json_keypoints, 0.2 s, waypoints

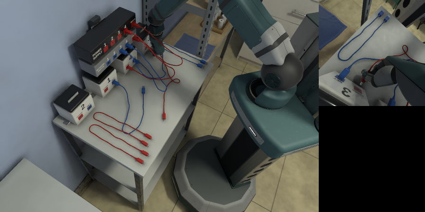R 320 -525 34, 37 -51 -78, -46 63 -63, 0, tips 44 52 114, 21 47 120, 5 40 64. Base. Camera 575 335 841, -20 -53 -82, -96 29 5
{"arm": {"points": [275.8, -463.2, 127.0, 324.4, -531.0, 40.2, 315.2, -518.5, 27.5], "thumb": [44.4, 52.4, 114.0], "index": [20.7, 46.6, 120.1], "middle": [5.4, 40.2, 64.0]}, "base": [0.0, 0.0, 0.000]}

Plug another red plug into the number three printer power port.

{"arm": {"points": [282.2, -470.0, 128.1, 331.0, -537.7, 41.3, 321.8, -525.2, 28.7], "thumb": [28.3, 52.9, 117.0], "index": [20.1, 44.9, 119.6], "middle": [5.5, 40.3, 64.0]}}
